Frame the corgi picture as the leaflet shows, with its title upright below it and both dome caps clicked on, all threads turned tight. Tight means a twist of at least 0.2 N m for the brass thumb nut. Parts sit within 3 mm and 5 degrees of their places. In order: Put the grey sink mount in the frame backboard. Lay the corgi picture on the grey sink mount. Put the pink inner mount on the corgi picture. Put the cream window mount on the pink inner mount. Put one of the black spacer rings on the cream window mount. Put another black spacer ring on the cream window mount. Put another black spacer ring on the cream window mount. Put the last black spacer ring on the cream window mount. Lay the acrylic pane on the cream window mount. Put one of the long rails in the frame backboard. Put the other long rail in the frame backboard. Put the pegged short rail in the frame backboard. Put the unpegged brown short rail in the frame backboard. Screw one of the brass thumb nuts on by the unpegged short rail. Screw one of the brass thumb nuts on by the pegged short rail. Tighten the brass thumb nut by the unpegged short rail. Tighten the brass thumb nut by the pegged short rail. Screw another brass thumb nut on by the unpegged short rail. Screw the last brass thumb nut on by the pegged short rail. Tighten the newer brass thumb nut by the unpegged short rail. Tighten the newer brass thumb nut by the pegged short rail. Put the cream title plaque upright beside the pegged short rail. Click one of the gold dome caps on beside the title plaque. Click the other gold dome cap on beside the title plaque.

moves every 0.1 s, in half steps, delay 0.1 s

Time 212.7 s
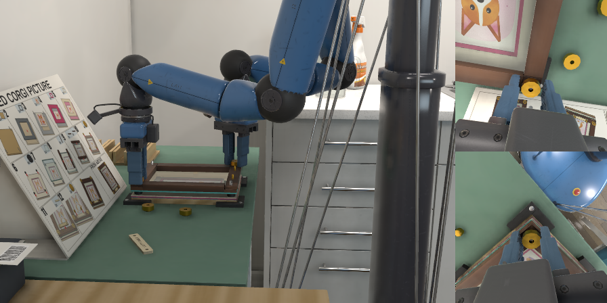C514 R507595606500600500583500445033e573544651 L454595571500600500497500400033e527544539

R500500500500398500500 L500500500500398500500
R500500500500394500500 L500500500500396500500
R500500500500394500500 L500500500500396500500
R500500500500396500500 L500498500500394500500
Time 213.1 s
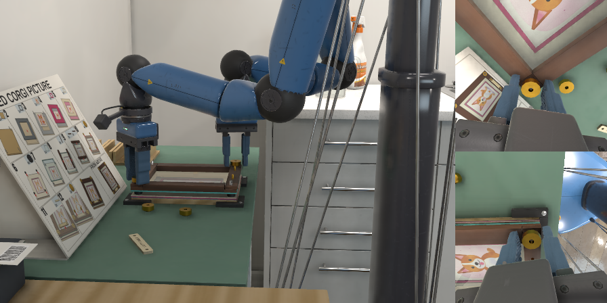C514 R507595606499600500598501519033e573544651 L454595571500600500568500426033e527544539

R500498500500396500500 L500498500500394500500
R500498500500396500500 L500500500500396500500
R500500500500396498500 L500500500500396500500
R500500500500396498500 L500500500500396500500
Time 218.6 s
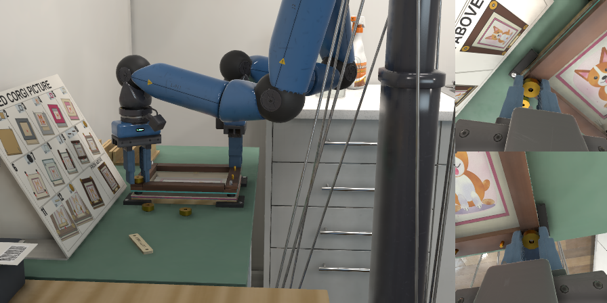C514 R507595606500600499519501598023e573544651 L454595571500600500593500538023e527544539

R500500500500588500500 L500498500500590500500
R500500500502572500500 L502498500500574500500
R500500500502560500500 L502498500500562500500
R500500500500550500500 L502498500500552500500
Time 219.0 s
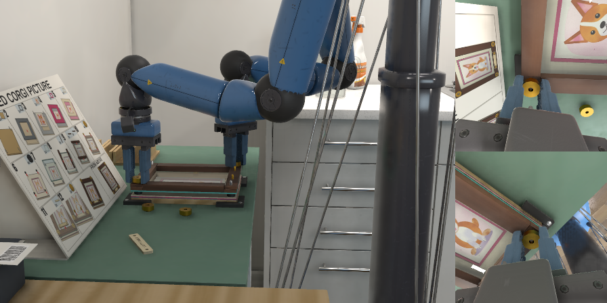C514 R507595606500600500576500565023e573544651 L454595571500600500596500472023e527544539

R500500500500542500500 L502498500500544500500
R500500500500536500500 L502498500500538500500
R500500500500530500500 L502498500500532500500
R500500500500524502500 L502498500500524500500
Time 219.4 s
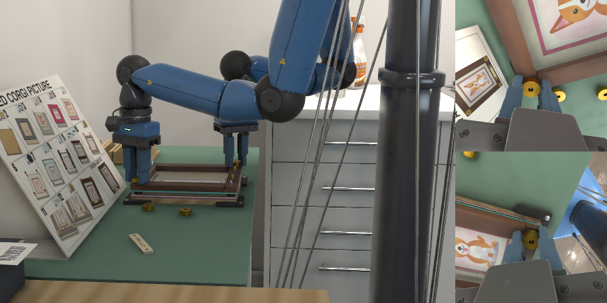C514 R507595606500600500593500538023e573544651 L454595571500600500582500443025e527544539

R500500500500516502500 L502498500498514500500
hold
R500500500500504500500 L502498498500502498500
hold
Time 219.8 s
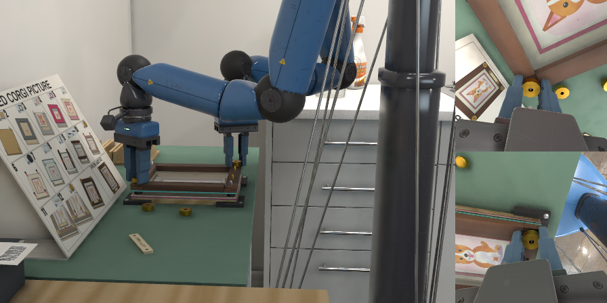C514 R507595606500600500596500528023e573544651 L454595571499600500575500434025e527544539

R500500500500502500511 L502498498500502500510
L502498498500500500500
hold
hold
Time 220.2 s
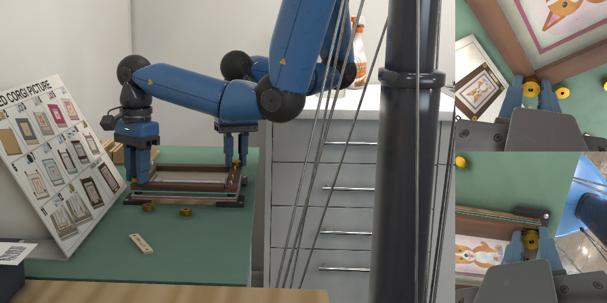C514 R507595606500600500596500528023e573544651 L454595571499600500575501434025e527544539

R500498498500494500500 L500498500500492500500
R500498498500460500500 L500498500500460500500
R500498500500424500500 L500498500500424500500
R500498502500410500500 L500498500500410500500
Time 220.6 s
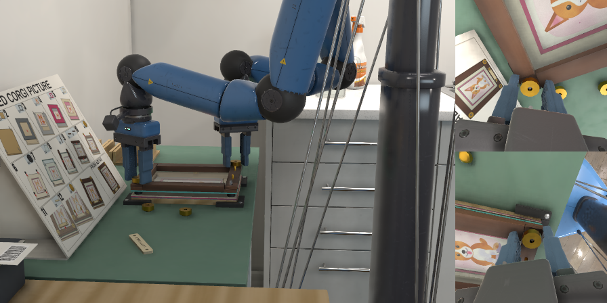C514 R507595606499600500592500540034e573544651 L454595570500600500583500444035e527544539

R500496500500408500500 L500498500500408500500
R502496500500406500500 L500496500500406500500
R502496500500406500500 L500496500500406500500
R500498500500406498500 L500496500500406500500
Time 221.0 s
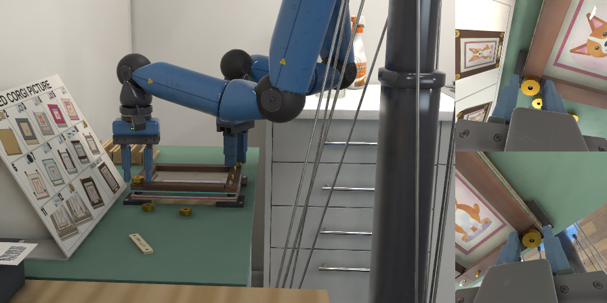C514 R507594606499600500544501590034e573544651 L454594570500600500599500512035e527544539

R500494500500412498500 L500494500500414500507
R498478502500446500500 L502484496502450500500
R493464511500484500508 L507472487502488500500
R478462538502504500500 L518472467500514500500
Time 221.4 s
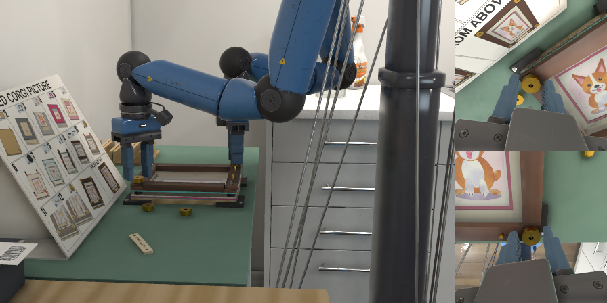C514 R507592607500600499486501599034e573544651 L454592570500600500577500564039e527544539

R460468567502510500500 L526482446500526500500
R450480584500514500500 L528494442500530500500
R446488592500516500500 L525504448500528500500
R444492596502516500500 L516524465500518500500
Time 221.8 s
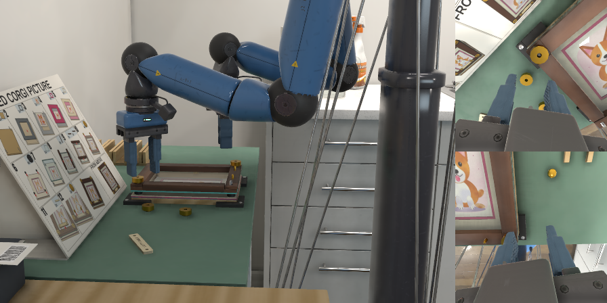C514 R499585619500600499492501600042e573544644 L459588560500600501586500551042e534546535

R442494596502516502500 L509544481500508498500
R444494594502514500500 L502544494
R450496586502514500500 L500534500
R464510559 L500520500
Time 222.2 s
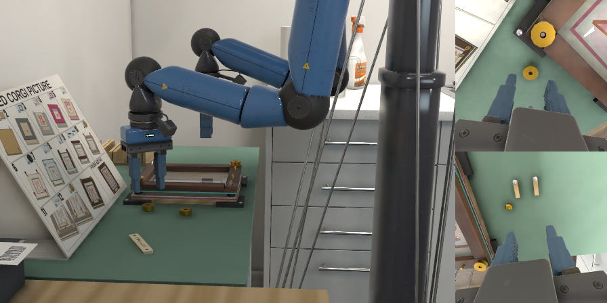C514 R487584640500600499503501600042e564546637 L461596555500600501590499544042e538546533

R482520531504506500500
R495514512
hold
R500500500500500502500
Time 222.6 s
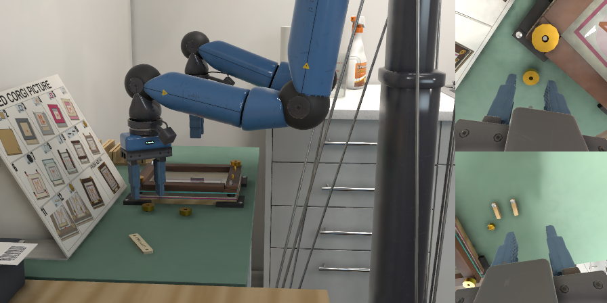C514 R482586649500600500508500600042e559546637 L461598555500600501590499544042e538546533

hold
hold
hold
hold
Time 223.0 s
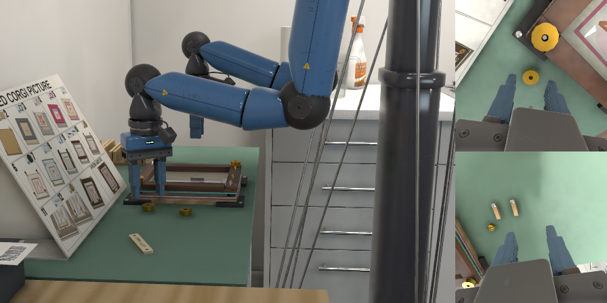C514 R482586649500600500508500600042e559546637 L461598555500600501590499544042e538546533

L500514502498502502500
L500528502
L500532502498500500500
L498528500
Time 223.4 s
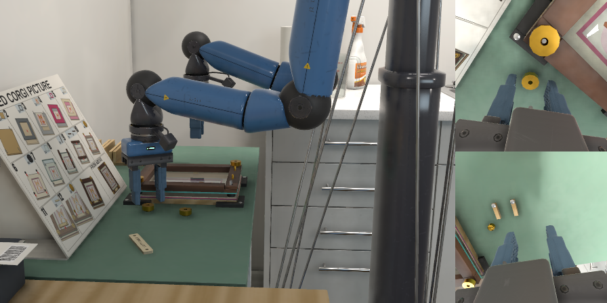C514 R482586649500600500508500600042e559546637 L461602555500600500590500543042e538546533

L498516500
hold
hold
L502500500500500500471
hold
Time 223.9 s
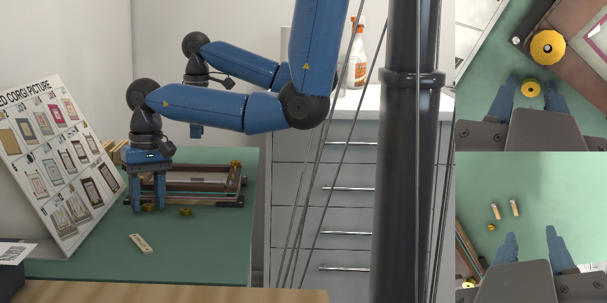C514 R482586649500600500508500600042e559546637 L461605555500600500590500543042e538546533

hold
hold
hold
hold
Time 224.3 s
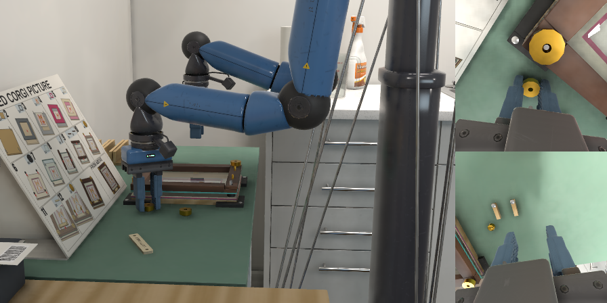C514 R482586649500600500508500600042e559546637 L461605555500600500590500543023e538546533

L500496500
L500482500
L500464500
L500440502
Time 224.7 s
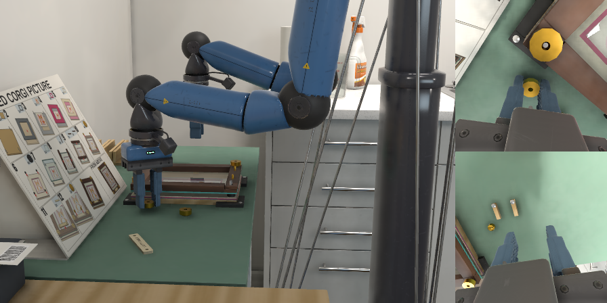C514 R482586649500600500508500600042e559546637 L461603555500600500590500543023e538546533

L499422508500498500500
L496426536500492500500
L495444569500488500500
L492466589500484498500
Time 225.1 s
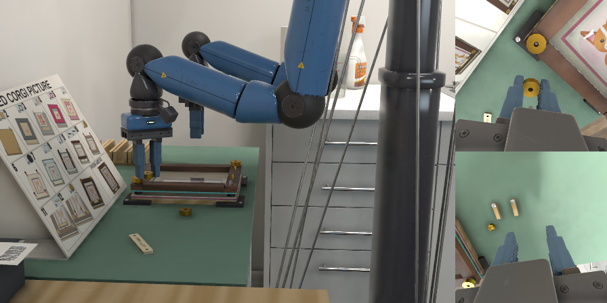C514 R482586649500600500508500600042e559546637 L461588561499600500588501547023e536546534

L493482599502482498500
L493490601502482500500
L493490601500482500500
L493490601500482500500
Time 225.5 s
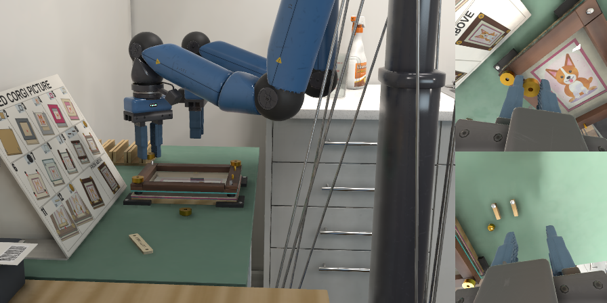C514 R482586649500600500508500600042e559546637 L459584583500600499581501558023e527544542

L491490601502482502500
L492490595502484502500
L494494585502486500500
L496506556502490500500
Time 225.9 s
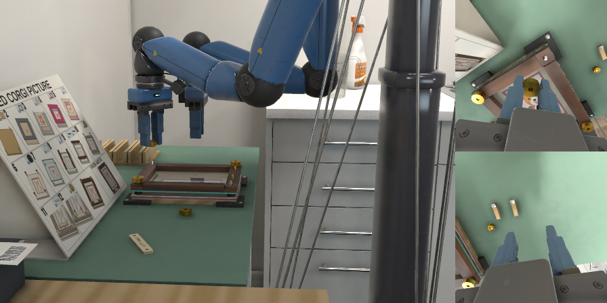C514 R482586649500600500508500600042e559546637 L457582604500600499573501569023e519539553

L498516526502494500500
L499514508
hold
hold
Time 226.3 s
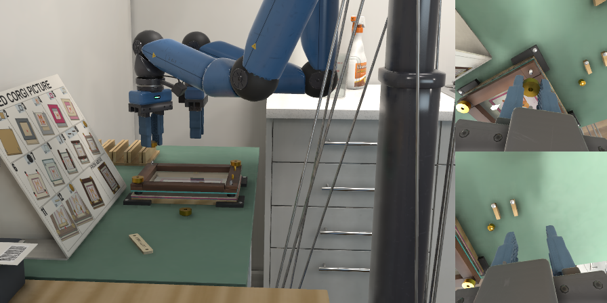C514 R482586649500600500508500600042e559546637 L457584610500600500570500571023e516537558

hold
hold
hold
L500514500
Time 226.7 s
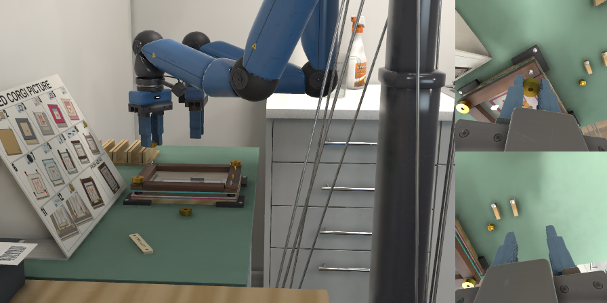C514 R482586649500600500508500600042e559546637 L457584610500600500570500571023e516537558

L500530500
L500536500
L500534502
L500526500
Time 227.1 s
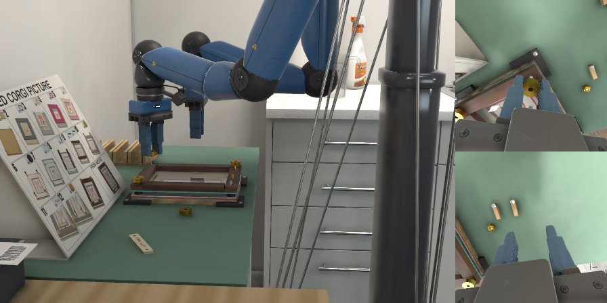C514 R482586649500600500508500600042e559546637 L457591610500600500570500571023e516537557

L500516500500500500511
L500508500
hold
hold
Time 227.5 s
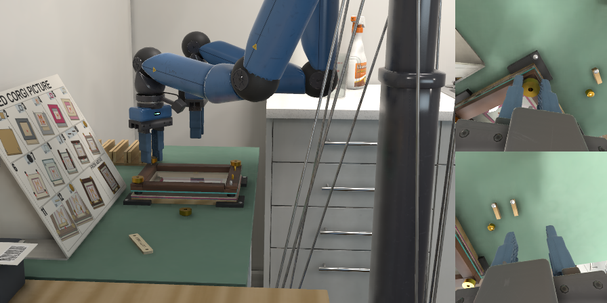C514 R482586649500600500508500600042e559546637 L457594610500600500570500571032e516537557

L502498500500500500508
L504486494500496500500
L507474483500492500500
L515478459500482500500
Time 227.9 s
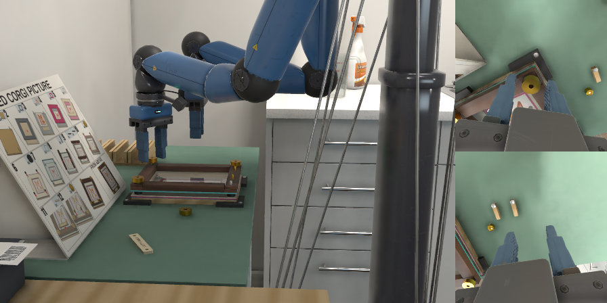C514 R482586649500600500508500600042e559546637 L457592609500600500569500573042e517537557

L526490438500472500500
L531494426500468500500
L531496422500466500500
L531496422498464500500
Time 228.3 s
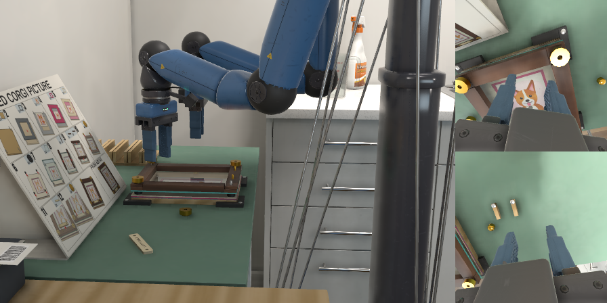C514 R482586649500600500508500600042e559546637 L463589596500600500552500586042e524542548

L533496422498464500500
L531496422500464500500
L531496420500464498500
L531496420498464498500
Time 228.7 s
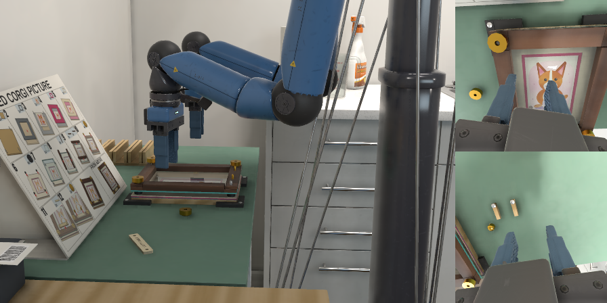C514 R482586649500600500508500600042e559546637 L469588578500600500526500597042e535546538

L533496422498464500500
L533494422500464500500
L531496424500466500500
L527504430498468500500
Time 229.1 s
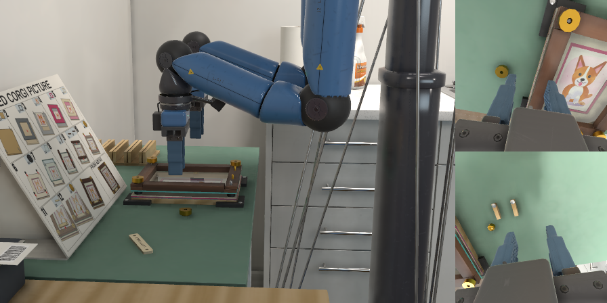C514 R482586649500600500508500600042e559546637 L477587560500600501498499600042e547547530

L524514440498472500500
L515532461498482500500
L507546482498492500500
L501544492
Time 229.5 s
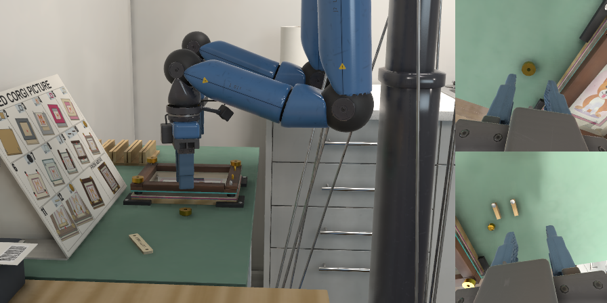C514 R482586649500600500508500600042e559546637 L481592549500600500481500598042e556546527

L502536498500500500500
L502520500
hold
hold
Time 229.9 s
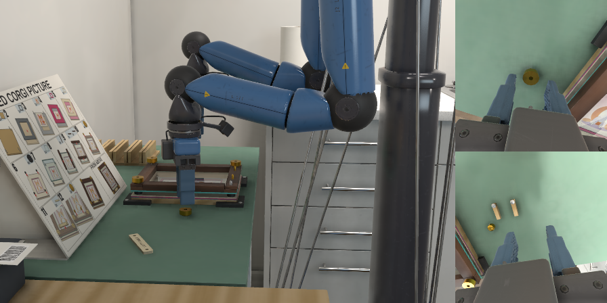C514 R482586649500600500508500600042e559546637 L481599549500600500480500598042e558546527

R498500496500494500500 L498514500
R495500492500486500500 L498528500
R491498489500476500500 L498530500
R489498485500470500500 L498526500500500500471
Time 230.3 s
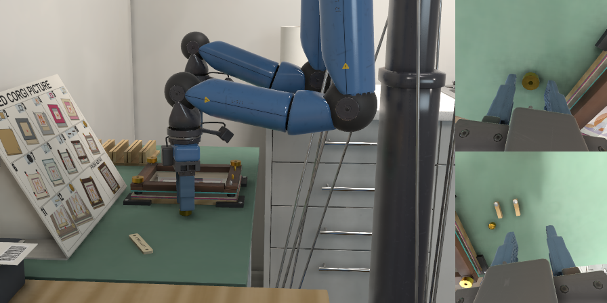C514 R481586648500600500500500600042e559546637 L481602549500600500481500598042e558546527

R489498483500466500500 L500516500
R489498481500464500500
R489498481500464500500
R489498481500464500500
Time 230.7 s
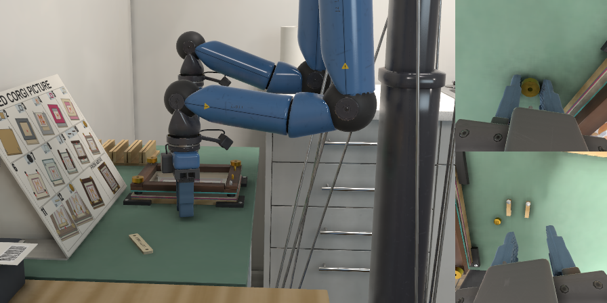C514 R478586644500600500474500597042e556547638 L481605549500600500480500598025e558546527

R489498481500462500500
R487498483500462500500 L500500500
R487498481500464500500
R489498481500464498500 L500496500
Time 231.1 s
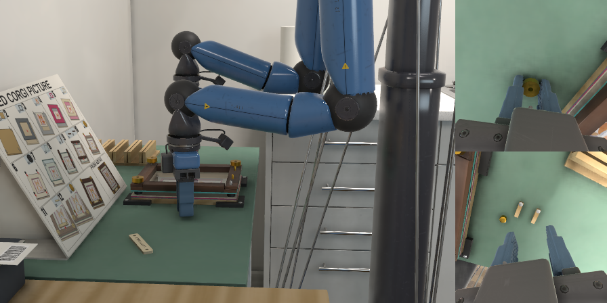C514 R476586639500600500447499585042e554547638 L481605549500600500481500598024e558546527

R489498481500464498500 L500482500
R489498483500464500500 L502468502500496500500
R489498483498464500500 L508458505500486500500
R489498481498464500500 L515458511500476500500
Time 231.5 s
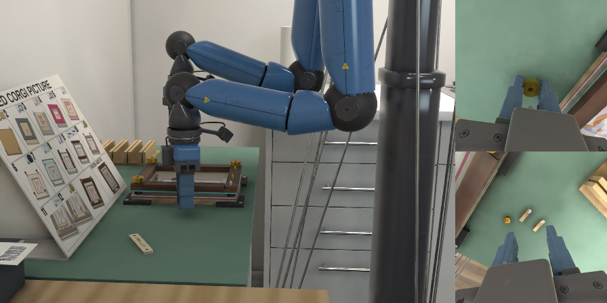C514 R473585635500600501426500567042e551547638 L481601549500600500478500597024e558546527

R489498481500464500500 L519468515500470500500
R487498481500464500500 L521480517500466500500
R487498481500464500500 L521484517500464500500
R489498481500464500500 L521486517502464498500
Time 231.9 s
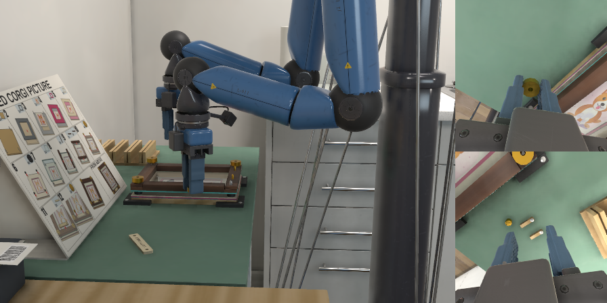C514 R470585631500600500410500544042e548546637 L486594552500600499455500589024e560546526

R489498481500462500500 L521486517502466500500
R487498483500462500500 L521484517500466500500
R489498481498464500500 L521484517500464500500
R489498481498464500500 L521486517500464500500
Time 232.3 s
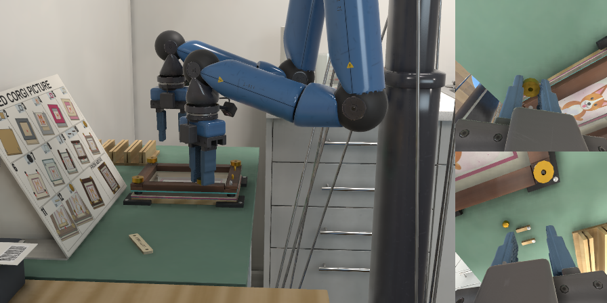C514 R467585627500600501401500516042e544546637 L490591556500600500433500574024e562545524

R487498481500464502500 L521484517500466500500
R487498481500464502500 L519484517500466500500
R489498481500464500500 L519484517502466500500
R489498483500464500500 L521486517502464500500
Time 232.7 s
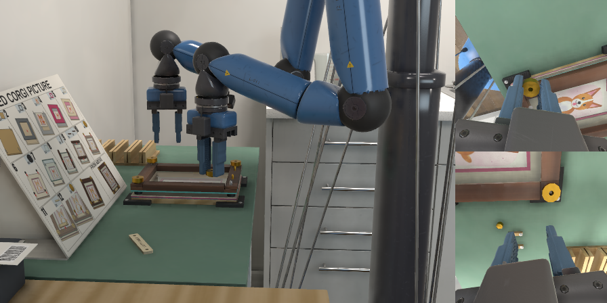C514 R465585622500600500401500488042e542546636 L495587560500600500415500553024e563545521

R489498483500464500500 L521486517500464500500
R489498481500464500500 L521484517500466498500
R489498481500464500500 L521484517500466498500
R487498481500464500500 L521484517500466500500
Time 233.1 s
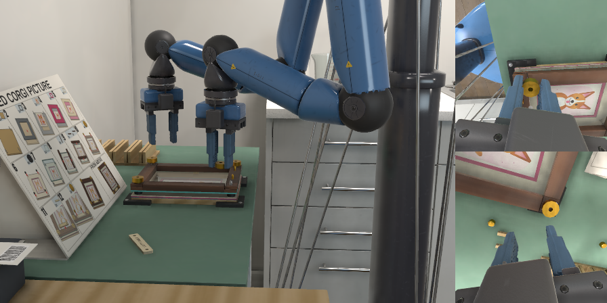C514 R462584618500600501408500460042e538545635 L499584564500600500404500528024e563544519

R487498481500464500500 L519486515500466500500
R489498483498464500500 L517490513502470500500
R489498481498462500500 L513504509502480500500
R489498481500464500500 L506516506500490500500
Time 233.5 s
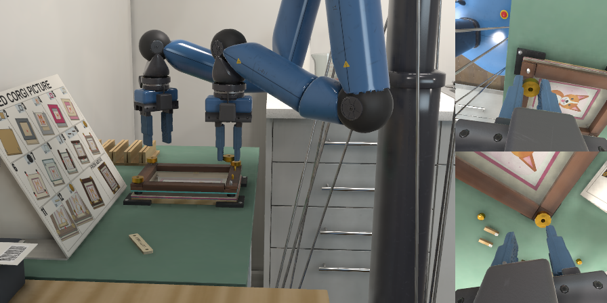C514 R459584614500600500423500436042e535545633 L503582567500600500400500505024e563544517

R489498483500466500500 L502514502
R489500485500468500500
R493510488500478500500
R498520494500490500500
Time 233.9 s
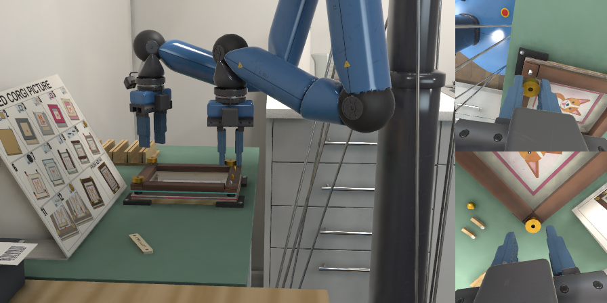C514 R457584610500600500442500419042e532544632 L504584567500600500400500502024e563544516

R500516498500496500500
hold
hold
R500514500 L502516500
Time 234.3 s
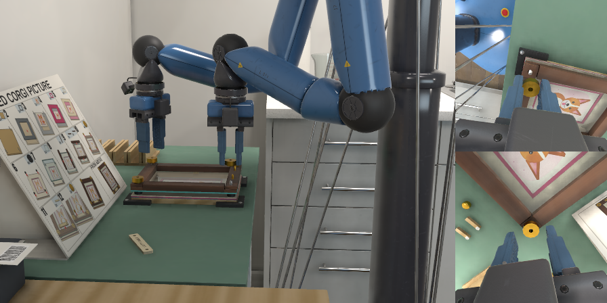C514 R457587610500600500444500417042e532544631 L504584567500600500400500502024e563544516

R500528500498500500500 L502532500
R500532502 L502534500
R500526500500500500471 L500530502
R500516500 L500526502
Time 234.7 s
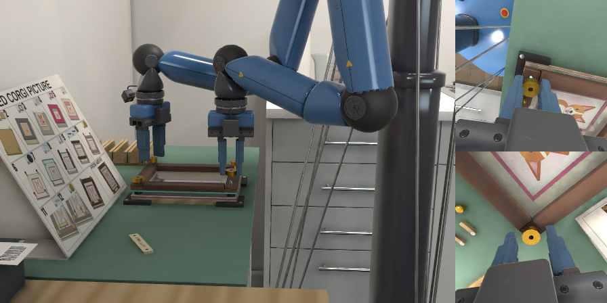C514 R457593610500600500444500417042e533544632 L504590567500600500400500502024e564544515

L500518500500506500500
L500508500500542500500
L500502500500582500500
L500500500500600500500
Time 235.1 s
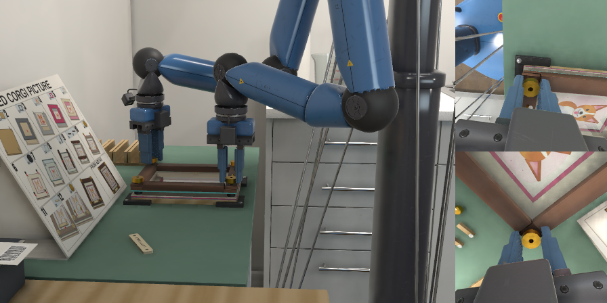C514 R457594610500600500444500417025e533544632 L504594567500600500403500525023e564544515

L500500500500602500500
L500500500500602500500
R500500500500508500500 L500500500500602500500
R500500500500544500500 L500500500500602500500
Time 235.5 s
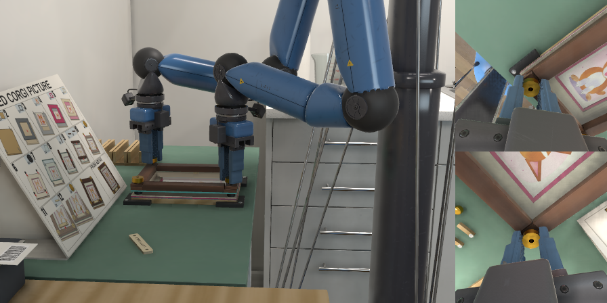C514 R457594610500600500443500418024e533544632 L504594567500600500449500586023e564544515

R500500500500582500500 L500500500500602500500
R500500500500598502500 L500502500500600500500
R500500500500602502500 L500502500500602500500
R500500500500602500500 L500502500500602500500
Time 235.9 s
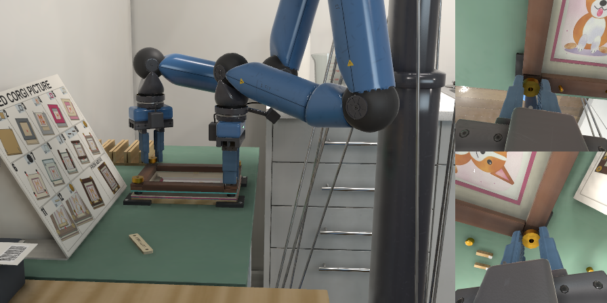C514 R457594610499600500406499465024e533544632 L504594567500600500524500597023e564544515

R500500500500600500500 L500502500500602500500
R500500500500602500500 L500502500498602500500
R500500500500602500500 L500502500498602500500
R500500500500602500500 L500502502500602500500
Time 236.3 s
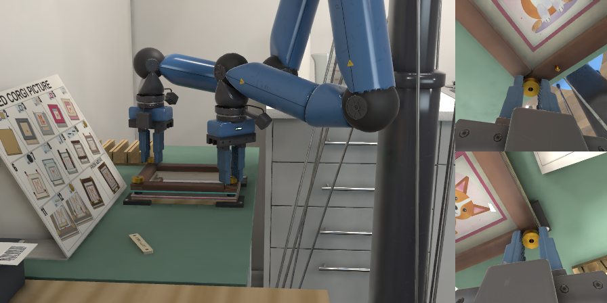C514 R457594610500600500409500541023e533544632 L504594567500600500586500552023e564544515

R500500500500602500500 L500502502500602500500
R500500500500602500500 L500502500500602500500
R500500500500602500500 L500502500500602500500
R500500500500602500500 L500502500500602500500
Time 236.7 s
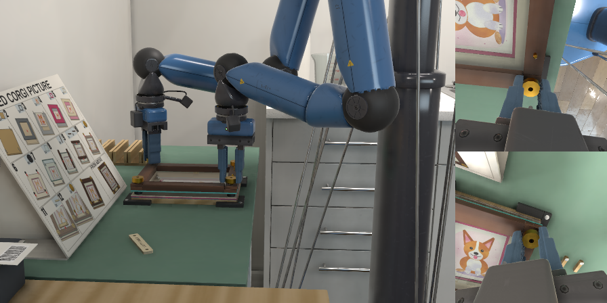C514 R457594610500600500465500594023e533544632 L504594567500600500597500476023e564544515

R500500500500602500500 L500502500500602500500
R500500500500602500500 L500502500500602500500
R500500500500602500500 L500502500500602500500
R500500500500602500500 L500502500500602500500
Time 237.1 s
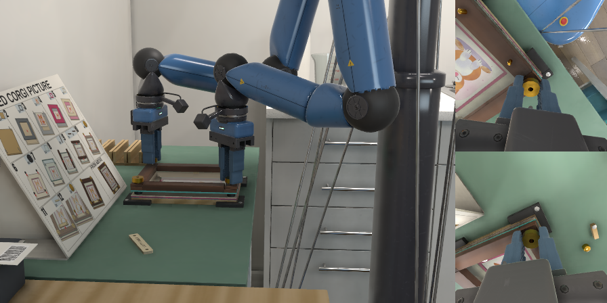C514 R457594610500600500541500591023e533544632 L504594567500600501552501414023e565544515

R500500500500602500500 L500502500500602500500
R500500500500602500500 L500502500500602500500
R500500500500602500500 L500502500500594500510
R500500500500602500500 L500502500500556500500
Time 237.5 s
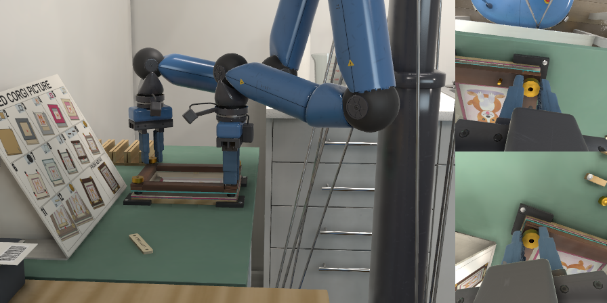C514 R457594610500600500594500535023e533544632 L504594567500600501477501403023e565544515

R500500500500602500500 L500502500500512500500
R500500500502602500500 L500502500500458500500
R500500500502602500500 L500500500500414500500
R500500500500602500500 L500498500500398500500
